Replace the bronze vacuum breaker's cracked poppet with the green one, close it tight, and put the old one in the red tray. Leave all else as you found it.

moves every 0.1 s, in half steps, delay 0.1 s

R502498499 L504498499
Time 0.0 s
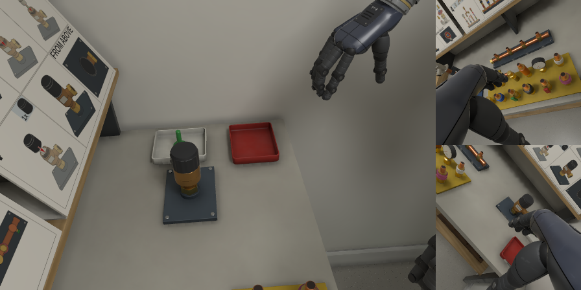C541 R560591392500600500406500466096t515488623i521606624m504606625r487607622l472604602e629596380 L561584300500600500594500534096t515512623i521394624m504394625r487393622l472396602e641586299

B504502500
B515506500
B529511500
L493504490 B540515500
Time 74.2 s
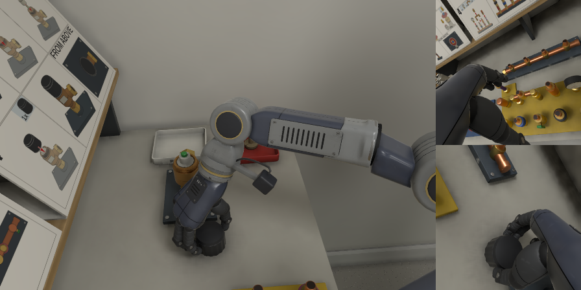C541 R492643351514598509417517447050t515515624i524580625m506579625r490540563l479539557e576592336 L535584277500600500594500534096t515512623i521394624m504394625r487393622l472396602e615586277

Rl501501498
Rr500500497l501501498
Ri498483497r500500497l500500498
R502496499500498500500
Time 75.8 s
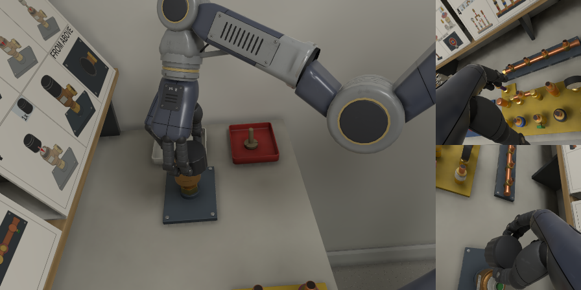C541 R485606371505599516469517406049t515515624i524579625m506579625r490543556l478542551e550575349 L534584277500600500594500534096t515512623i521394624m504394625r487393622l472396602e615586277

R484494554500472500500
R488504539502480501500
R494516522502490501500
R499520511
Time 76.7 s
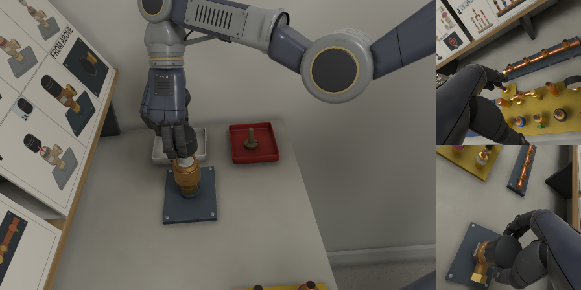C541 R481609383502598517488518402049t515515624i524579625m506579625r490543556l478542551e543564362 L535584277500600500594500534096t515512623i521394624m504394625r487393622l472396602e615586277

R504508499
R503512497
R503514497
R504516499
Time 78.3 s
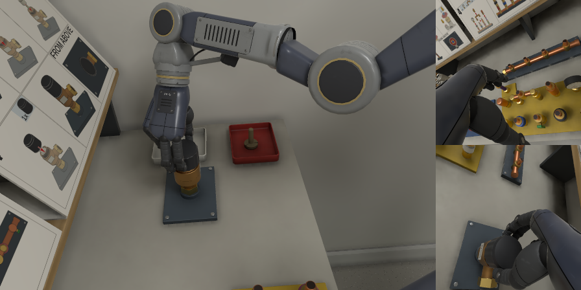C541 R480618383508599515456517412050t515514624i524578625m506578625r490543556l478542551e549572358 L535584277500600500594500534096t515512623i521394624m504394625r487393622l472396602e615586277

R500500500502610499500
R501500502502612499500
R501500502500612500500
R502500501500610500500
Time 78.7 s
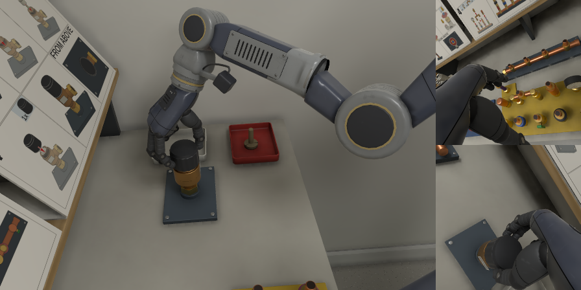C541 R480618383516598506408517464050t515514624i524578625m506578625r490543556l478542551e555580348 L535584277500600500594500534096t515512623i521394624m504394625r487393622l472396602e615586277

R502500501502610499500
R502500501502612499500
R504500501500612500500
R504500501499610498500e482484464
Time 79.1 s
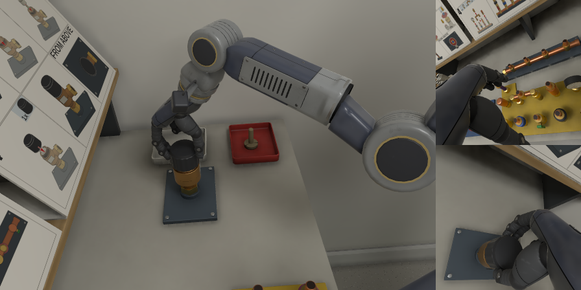C541 R480618383515599492412517544049t514514624i524578625m506578625r490543556l478542551e560584339 L535584277500600500594500534096t515512623i521394624m504394625r487393622l472396602e615586277

R504500501499610498500t504533492i497485498
R506500498499612498500
R506500498499612498500
R506500498499610498500
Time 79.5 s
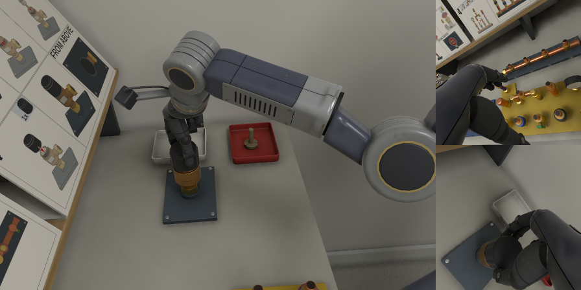C541 R480619383502598483484518597050t514514624i523578625m506578625r490543556l478542551e552577332 L535584277500600500594500534096t515512623i521394624m504394625r487393622l472396602e615586277

R505500496499610498500
R505500496499612498500
R505500496498604501500
R503498497498564501500
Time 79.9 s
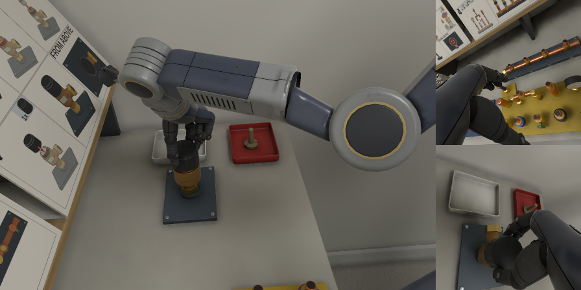C541 R481619383489599487561517577050t514514624i523578625m506578625r490543556l478542551e540564337 L535584277500600500594500534096t515512623i521394624m504394625r487393622l472396602e615586277

hold
R501498498498504501500
hold
hold
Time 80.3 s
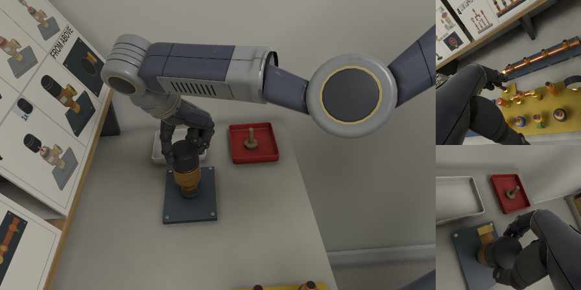C541 R481619383487599489574517565050t514514624i523579625m506578625r490543556l478542551e539562338 L535584277500600500594500534096t515512623i521394624m504394625r487393622l472396602e615586277

R501498498498498501500t503525495i499488498m501487497
R501498498498496501500t501509499i500496499m500495499
R501498498499492502500t500499500i500501500m500501500
R501498498501484502500t499498500i500502500m500502500
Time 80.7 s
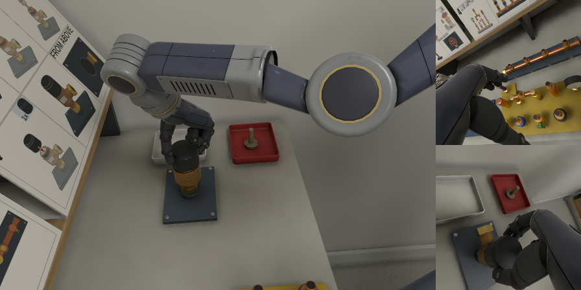C541 R481619383488599488573517566051t515513624i523580625m506579625r490543556l478542551e539562338 L535584277500600500594500534096t515512623i521394624m504394625r487393622l472396602e615586277

R500498500499464502500t499497500i500503500m500503500
R500498500497442503500t499496500i500503500m500503500
R500498500497416503500t500492500i500509500m500509500r500498504l500498503
R500498500496396501500t500494500i500507500m500509500r500499504l500499503e548550478
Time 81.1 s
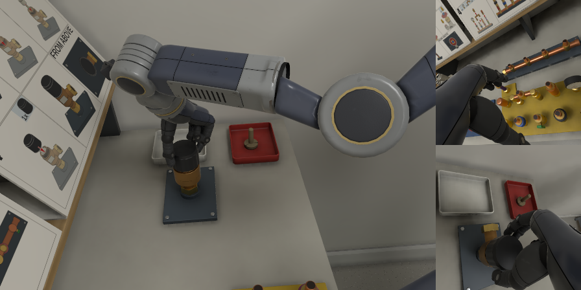C541 R480619383490598484553519583057t515510625i523583625m506583625r490543556l478542551e543567335 L535584277500600500594500534096t515512623i521394624m504394625r487393622l472396602e615586277

R500498500498388501500i500503500m500505500r500498507l501498506
R500498500498386501500m501500500l501499503
R499498498496384499500t501500500r500500504
R499498498495384497500t500501500r500500502l500500502
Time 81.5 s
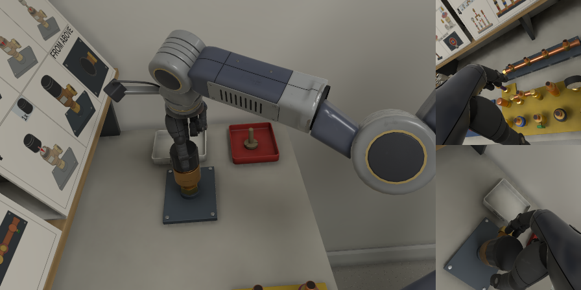C541 R480619383505598479475522594070t515505625i523588625m506590625r490541563l479540556e553578332 L535584277500600500594500534096t515512623i521394624m504394625r487393622l472396602e615586277

R499500498497384497500t500501500m500499500r500500502
R499500496498384499500
R500498494497386497500r500500502l500500502
R502498493499386496500
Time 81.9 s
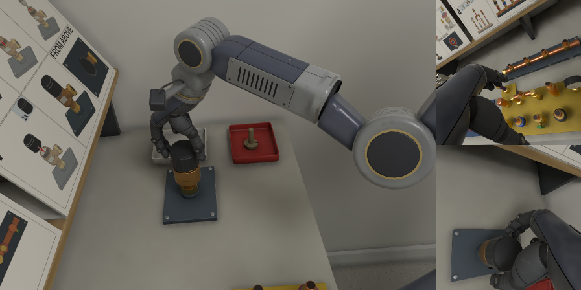C541 R480619383523597490412525540068t515505624i523588625m507589625r490541565l478540558e555580339 L535584277500600500594500534096t515512623i521394624m504394625r487393622l472396602e615586277

R502498493499384496500
R505500495501384496500l501499501
R507498494501386496500
R507498494501386498500e469462538
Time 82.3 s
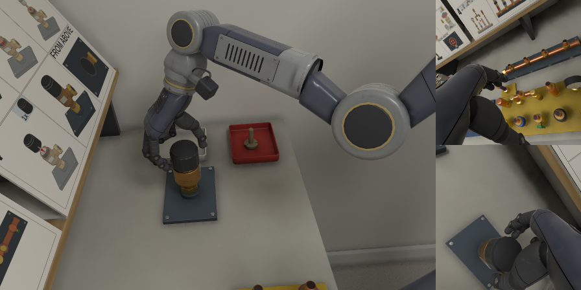C541 R480619383525596513414528458068t515505624i523588625m507588625r490541566l478539560e551576349 L535584277500600500594500534096t515512623i521394624m504394625r487393622l472396602e615586277

R507498496504384499500
R509498495504384499500
R510498497504386499500
R510498499504386499500
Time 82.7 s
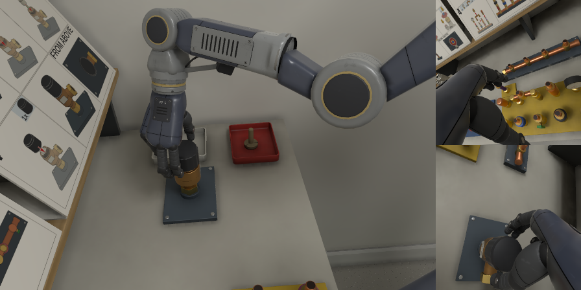C541 R480619382507595530478531408068t515505624i523588625m507588625r490541567l479539560e545569356 L535584277500600500594500534096t515512623i521394624m504394625r487393622l472396602e615586277

R511498501504386501500
R509498502502394501500
R506496500501434502500
R504496499500478500500
